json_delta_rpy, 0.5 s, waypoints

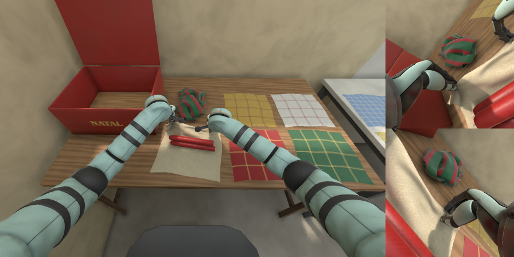R 590 -82 813, 3 0 -100, 100 0 3, 14, tips 13 26 104, 18 53 106, 4 53 105. L 596 92 862, 3 -1 -100, -99 10 -3, 0, tips 12 -34 106, 18 -44 106, 2 -40 106. Base. Head 0 46. Camera 122 0 1397, 63 0 -78, 0 -100 0

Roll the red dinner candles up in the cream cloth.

{"right": {"position": {"x": -0.2, "y": 0.0, "z": -4.5}, "grip": 0.16, "thumb": {"thumb_x": -0.2, "thumb_y": 2.1, "thumb_z": 0.4}, "index": {"index_x": 0.0, "index_y": -3.0, "index_z": 0.0}, "middle": {"middle_x": 0.0, "middle_y": -2.5, "middle_z": 0.0}}, "left": {"position": {"x": -0.3, "y": 0.0, "z": 0.2}, "thumb": {"thumb_x": 4.2, "thumb_y": -33.4, "thumb_z": -15.6}, "index": {"index_x": -2.1, "index_y": 21.3, "index_z": -11.0}, "middle": {"middle_x": 2.6, "middle_y": 11.2, "middle_z": -6.6}}, "base": {"forward": 0.1, "left": 0.2, "turn_left": 0.0}}
